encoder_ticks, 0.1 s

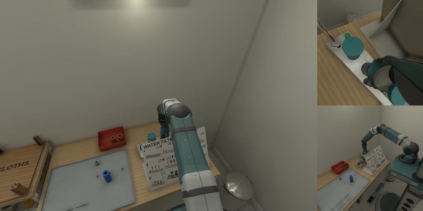R joints 9 65 67 49 158, 699 -108 130, 58 13 -80, -78 -17 -60, 68, tips 18 43 124, 24 125 114, 4 128 120. Torso joints 756. Base. Camera 22 146 940, 74 -25 -62, -32 -95 0
2155,2783,2809,2604,3851,68,18,43,124,24,125,114,4,128,120,756,0,0,2048

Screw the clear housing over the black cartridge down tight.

2154,2782,2811,2595,3946,54,19,57,119,23,121,117,4,123,122,756,0,0,2048
